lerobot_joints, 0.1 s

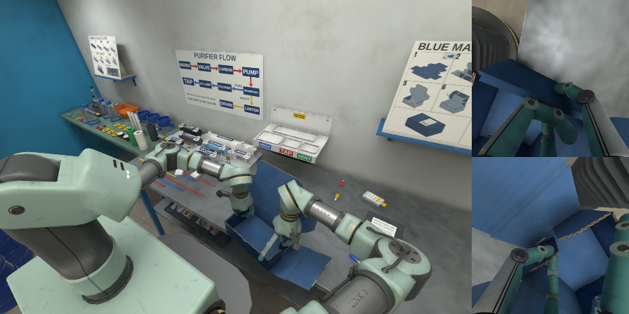R joints 77 29 -90 104 -131 105 122, 442 -101 64, -8 3 -100, -18 98 4, 65, tips 0 -2 143, 93 54 132, -7 9 139. L joints 80 26 -97 103 -139 102 97, 479 103 54, 9 9 -99, 65 75 13, 14, tips 0 16 148, -19 11 88, 0 -6 137. Torso joints 395. Base. Camera 22 -253 784, 63 50 -59, 57 -82 -8
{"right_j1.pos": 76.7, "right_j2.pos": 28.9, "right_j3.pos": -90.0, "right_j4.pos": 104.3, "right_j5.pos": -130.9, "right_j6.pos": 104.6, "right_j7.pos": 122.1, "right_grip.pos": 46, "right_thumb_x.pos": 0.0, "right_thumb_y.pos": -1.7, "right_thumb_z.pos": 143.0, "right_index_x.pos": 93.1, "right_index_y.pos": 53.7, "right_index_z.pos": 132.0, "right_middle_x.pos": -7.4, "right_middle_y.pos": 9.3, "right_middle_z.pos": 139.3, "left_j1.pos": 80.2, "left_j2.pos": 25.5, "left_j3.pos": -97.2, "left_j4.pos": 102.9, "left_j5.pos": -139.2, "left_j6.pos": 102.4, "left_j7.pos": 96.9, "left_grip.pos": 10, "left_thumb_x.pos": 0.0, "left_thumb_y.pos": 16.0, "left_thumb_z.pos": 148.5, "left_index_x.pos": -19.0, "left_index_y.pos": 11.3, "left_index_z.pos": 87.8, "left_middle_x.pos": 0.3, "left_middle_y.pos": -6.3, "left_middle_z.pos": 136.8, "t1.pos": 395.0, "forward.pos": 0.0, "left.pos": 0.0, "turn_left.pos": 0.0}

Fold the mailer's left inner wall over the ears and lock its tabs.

{"right_j1.pos": 76.2, "right_j2.pos": 28.6, "right_j3.pos": -90.4, "right_j4.pos": 103.4, "right_j5.pos": -131.1, "right_j6.pos": 104.3, "right_j7.pos": 121.9, "right_grip.pos": 44, "right_thumb_x.pos": 0.0, "right_thumb_y.pos": 7.9, "right_thumb_z.pos": 137.3, "right_index_x.pos": 90.6, "right_index_y.pos": 52.5, "right_index_z.pos": 134.5, "right_middle_x.pos": 3.7, "right_middle_y.pos": -4.3, "right_middle_z.pos": 130.1, "left_j1.pos": 76.8, "left_j2.pos": 27.0, "left_j3.pos": -96.1, "left_j4.pos": 100.5, "left_j5.pos": -138.1, "left_j6.pos": 98.2, "left_j7.pos": 94.7, "left_grip.pos": 0, "left_thumb_x.pos": 0.0, "left_thumb_y.pos": -1.8, "left_thumb_z.pos": 140.7, "left_index_x.pos": -16.5, "left_index_y.pos": 9.3, "left_index_z.pos": 99.3, "left_middle_x.pos": 7.2, "left_middle_y.pos": 4.6, "left_middle_z.pos": 129.4, "t1.pos": 394.1, "forward.pos": 0.0, "left.pos": 0.0, "turn_left.pos": 0.0}
